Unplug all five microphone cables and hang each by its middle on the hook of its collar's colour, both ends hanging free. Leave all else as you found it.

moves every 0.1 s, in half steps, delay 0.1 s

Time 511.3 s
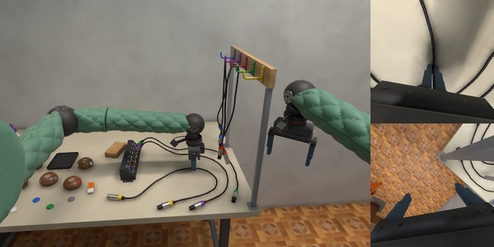C525 R582613419500600500418500558110e605573295 L507660472500600499499501600005e381593458

L498450496505504496500
L497444498509508493500
L495440497512512491500e491480499
L494436494516516489500e482476499
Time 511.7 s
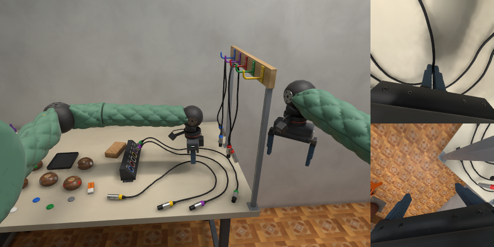C525 R582613419500600500418500558110e605573295 L506649472504600504504496600005e379589458

L494424494517518487500e480474498
L495406497517520487500e479474497
L494394494521522484500e473470496
L493388491523526481500e465466493
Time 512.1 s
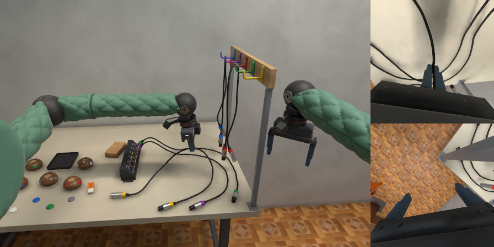C525 R582613419500600500418500558110e605572295 L505631471515598516517482597005e372582458

L492382490528532477500
L491382488531536474500
L493386489531534474500e448484490
L493390489531534474500
